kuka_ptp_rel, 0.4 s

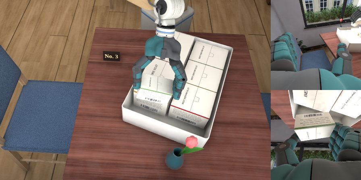R joints 12 54 86 30 -80 -41, 532 -652 248, 32 -40 -86, 75 66 -3, 113, tips 0 -72 181, 43 67 183, 14 67 183, -14 67 183, -43 67 183. L joints 26 25 57 110 -62 -7, 686 200 285, 56 -83 -10, -83 -55 -8, 156, tips 0 97 180, 43 -93 183, 14 -93 183, -14 -93 183, -43 -93 183. Torso joints 649. Camera 843 -1042 952, -41 38 -83, 66 75 1

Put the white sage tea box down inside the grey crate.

R: PTP_REL {A1 12.66, A2 -8.58, A3 -15.91, A4 -5.35, A5 5.86, A6 6.11}
R: GRIP(98.4)
L: PTP_REL {A1 -0.19, A2 0.02, A3 0.40, A4 -0.05, A5 0.08, A6 0.16}
